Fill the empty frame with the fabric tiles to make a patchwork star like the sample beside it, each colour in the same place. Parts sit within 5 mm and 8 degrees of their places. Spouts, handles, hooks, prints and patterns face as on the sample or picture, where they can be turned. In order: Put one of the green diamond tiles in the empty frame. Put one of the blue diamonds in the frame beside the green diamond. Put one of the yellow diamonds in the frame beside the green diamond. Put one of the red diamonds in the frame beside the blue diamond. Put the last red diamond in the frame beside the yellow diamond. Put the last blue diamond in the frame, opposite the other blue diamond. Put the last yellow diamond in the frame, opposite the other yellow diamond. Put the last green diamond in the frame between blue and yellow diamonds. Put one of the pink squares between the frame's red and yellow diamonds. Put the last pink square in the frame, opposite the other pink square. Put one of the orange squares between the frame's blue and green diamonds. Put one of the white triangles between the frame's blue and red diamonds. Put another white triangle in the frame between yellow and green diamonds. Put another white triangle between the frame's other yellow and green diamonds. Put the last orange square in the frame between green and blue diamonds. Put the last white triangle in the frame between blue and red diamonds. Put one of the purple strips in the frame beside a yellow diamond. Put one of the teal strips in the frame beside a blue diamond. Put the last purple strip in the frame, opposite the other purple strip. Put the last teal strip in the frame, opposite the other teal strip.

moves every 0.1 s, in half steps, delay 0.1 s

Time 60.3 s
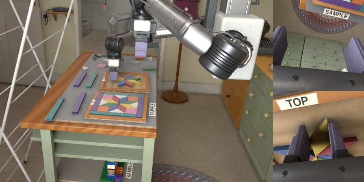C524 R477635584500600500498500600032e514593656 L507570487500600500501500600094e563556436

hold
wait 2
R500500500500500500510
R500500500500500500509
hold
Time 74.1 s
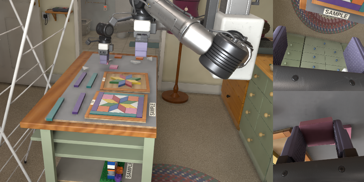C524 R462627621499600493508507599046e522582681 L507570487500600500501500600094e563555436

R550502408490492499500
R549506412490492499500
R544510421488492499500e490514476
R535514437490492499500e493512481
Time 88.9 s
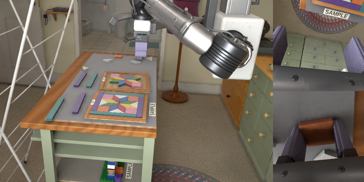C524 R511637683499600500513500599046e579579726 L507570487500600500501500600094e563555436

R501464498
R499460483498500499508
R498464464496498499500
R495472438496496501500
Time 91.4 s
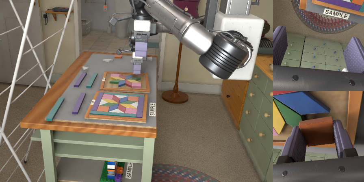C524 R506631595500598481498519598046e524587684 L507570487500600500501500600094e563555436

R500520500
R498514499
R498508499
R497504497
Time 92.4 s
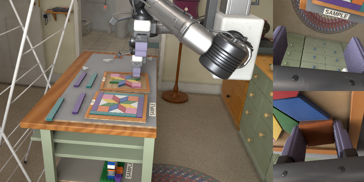C524 R506634595500598481498519598046e524589683 L507570487500600500501500600094e563555436

hold
hold
hold
hold
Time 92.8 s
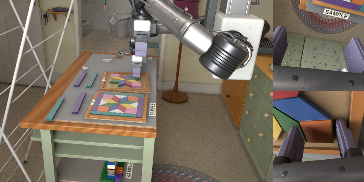C524 R506634595500598481498519598054e524589683 L507570487500600500501500600094e563555436

R499500496
R499500489
R501490490
R501474498
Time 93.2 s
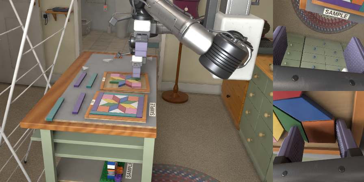C524 R506634593500598481498519598054e523589682 L507570486500600500501500600094e563555436

R500470515
R499482531502502499500
R497490551506504500500
R497490574508504500500e532476553
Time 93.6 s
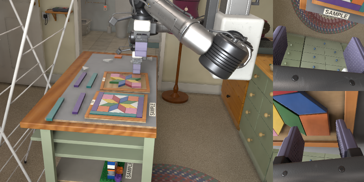C524 R505630599500599483500517599054e526586686 L507570487500600500501500600094e563555436

R499488598508504500500
R498490612509506498500
R496494620509506498500
R497498618509506498500
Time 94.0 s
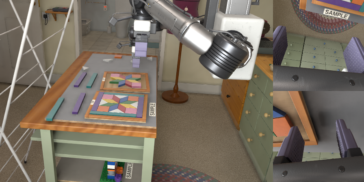C524 R505627621499599489503511599054e537582701 L507570487500600500501500600094e563555436

R499502618508506500500
R498506620510506501500
R498510614511506499500e567490549
R497514601509506498500e558490538
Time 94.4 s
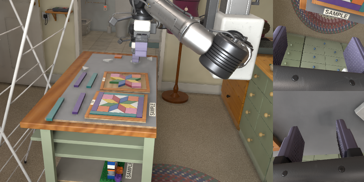C524 R504629646499600495507505600054e552580714 L507570487500600500501500600094e563555436

R497516580508504500500
R498518558506504500500
R499514533504502499500
hold
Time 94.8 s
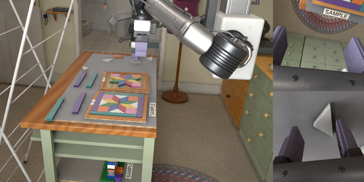C524 R504632658500600499510501599054e560580719 L507570487500600500501500600094e563555436

R499502502
R500500500
hold
R500506500500500500487
R500520500
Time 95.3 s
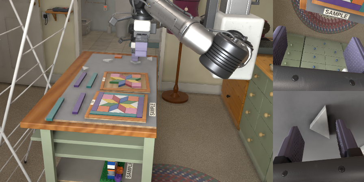C524 R504632659500600500510500600054e560580719 L507570487500600500501500600094e563555436

R500528500
R502526501
R500516500
hold
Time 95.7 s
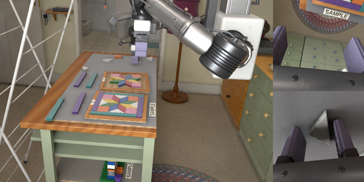C524 R504637659500600500510500600041e560582718 L507570486500600500501500600094e563555436

hold
hold
hold
hold
R500500500500500500490
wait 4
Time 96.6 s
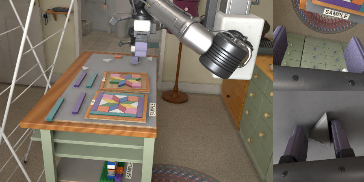C524 R504637659500600500510500600035e560582718 L507570487500600500501500600094e563555436

hold
R500490500500500500497
R500472500
R498460491500500500496
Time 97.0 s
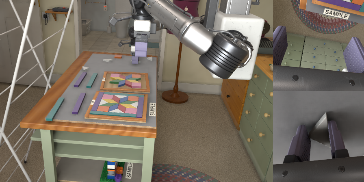C524 R504636659500600500510500600031e560581718 L507570486500600500501500600094e563555436

R495458476498498499509
R489466453494496500490
R484474427489496501500e455494474
R481484407489496501500e442496464
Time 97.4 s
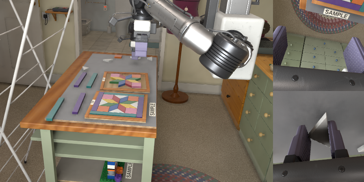C524 R502628652499600497508503600031e554580715 L507570487500600500501500600094e563555436

R479490394487494500500
R475494386487494500500
R476498389487496500500
R486500427
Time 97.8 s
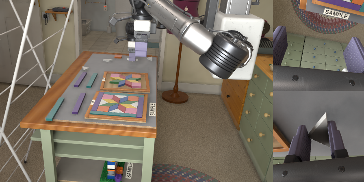C524 R498626630499599489504511599030e539581704 L507569487500600500501500600094e563555436

hold
R502500501
R501500504500498500500
R500500500
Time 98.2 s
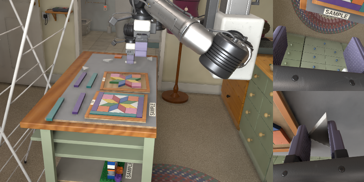C524 R497626624499599486504514599030e537582702 L507570487500600500501500600094e563555436

hold
hold
hold
R495502480498500499500
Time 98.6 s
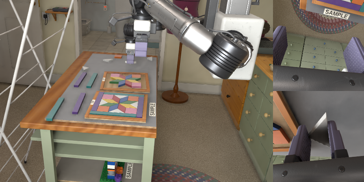C524 R497626624499599486503514599030e537582702 L507570487500600500501500600094e563555436

R491506454496498501500
R485510423492496500500
R480512405489496501500
R480514405489496501500
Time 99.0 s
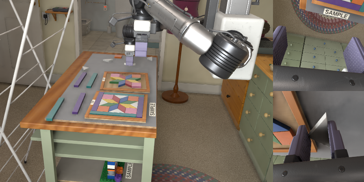C524 R495628613500598483502517598030e530585692 L507570487500600500501500600094e563555436

R484514418489496501500
R489510445491496502500
R494506469494498500500e489502482
R497504489496498501500
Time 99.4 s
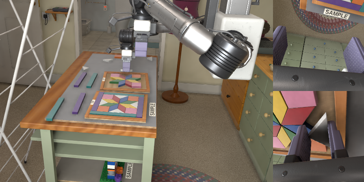C524 R492630598500597476499524597030e524587684 L507569486500600500501500600094e563555436

hold
R500500500
hold
hold
R500508500
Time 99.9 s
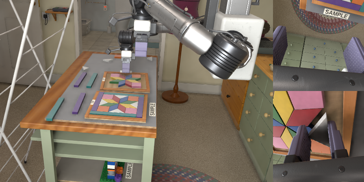C524 R492631597500597475498525597030e524587684 L507569486500600500501500600094e563555436

R500516500
R500520500
R500516500
R500510500
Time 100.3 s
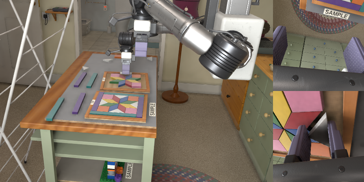C524 R492634597500597475498525597030e524589684 L507570487500600500501500600094e563555436

R498504499
R499502498
hold
hold
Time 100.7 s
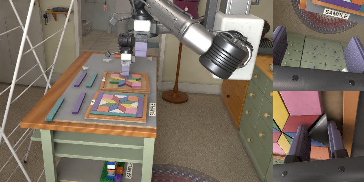C524 R492635597500597475498525597030e524590683 L507570487500600500501500600094e563555436

hold
R499500502500500500510
hold
R500500500
hold
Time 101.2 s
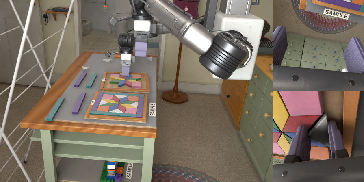C524 R491635597500597475498525597039e524590683 L507570487500600500501500600094e563555436

hold
hold
R501500496
R501498488
R500490487
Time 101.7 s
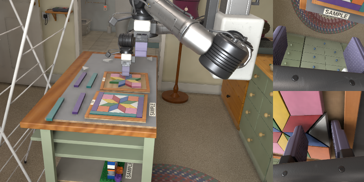C524 R492635596500597475498525597040e524590683 L507570487500600500501500600094e563555436

R499474496
R496470513
R490480528504498499500
R483490545506496500500
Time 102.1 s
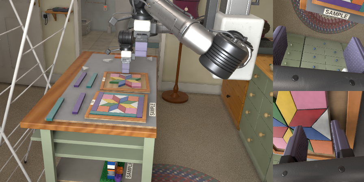C524 R491630598500597476498524597040e524587684 L507570487500600500501500600094e563555436

R471490562508492500500
R463488583508490500500
R457490596510490501500
R455494604510492501500e526480539
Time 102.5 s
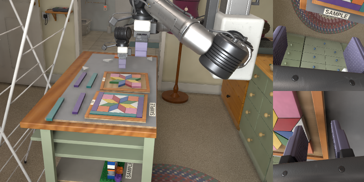C524 R484628613501598482492518598040e528584690 L507570487500600500501500600094e563555436

R455496604510492501500e523480534
R455498604510490501500e521482529
R456502602512490501500
R454502601512490501500
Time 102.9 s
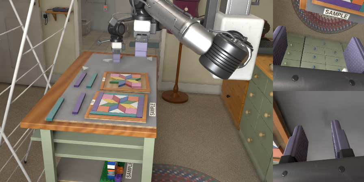C524 R474627635501599489485511598040e532581696 L507570487500600500501500600094e563555436

R453506603510492501500
R457510598510492503500
R462516587510490503500
R469518570510492503500
